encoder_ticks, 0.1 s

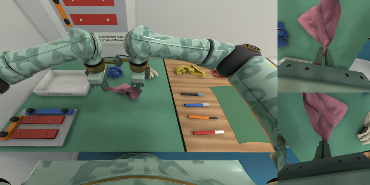R joints 95 13 -83 100 126 -118 39, 441 2 943, -1 1 -100, 100 -5 -1, 2. L joints 90 41 -78 116 128 -122 26, 442 158 938, -1 0 -100, -100 0 1, 10. Torso joints 269. Base. Head 0 55. Camera 168 0 1292, 57 0 -82, 0 -100 0
3130,2198,1102,3186,3481,708,2493,2,3072,2513,1166,3370,3503,661,2345,10,269,0,0,2048,2047,2674

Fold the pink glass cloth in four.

3160,2193,1113,3163,3523,688,2474,5,3114,2513,1165,3351,3551,643,2343,7,269,0,0,2048,2046,2675
